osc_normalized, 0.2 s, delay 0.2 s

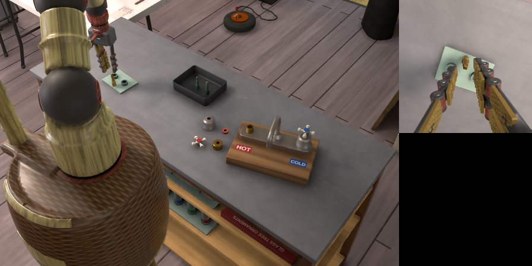R 567 466 109, 0 0 -100, -19 98 0, 28. Base. Camera -399 -636 1178, 57 40 -72, 54 -84 -4

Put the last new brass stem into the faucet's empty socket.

[0.006, -0.004, -0.109, 0.000, 0.000, 0.000, 0.58, 0.000, 0.000, 0.000]
